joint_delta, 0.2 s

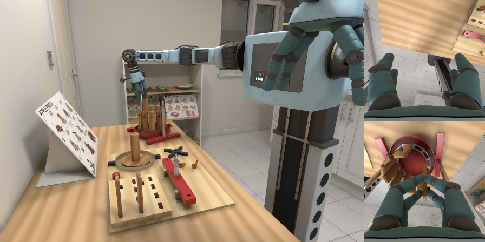R joints 79 86 -77 54 -98 103 -126, 306 -693 996, -23 2 -97, 3 -100 -3, 0, tips 19 -7 130, 19 7 130, -19 12 131, -19 -10 132. L joints 126 66 -99 108 -68 108 -45, 410 290 1167, 0 0 -100, 0 -100 0, 112, tips 19 66 131, 19 -66 131, -19 -66 131, -19 66 131. Torso joints 720. Base. Camera 744 470 1212, -49 -82 -28, -86 51 0

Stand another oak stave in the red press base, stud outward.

R447465470456500439460500t500502499i500497499m500494498r500506498 L500501500501501501500500 B500500500
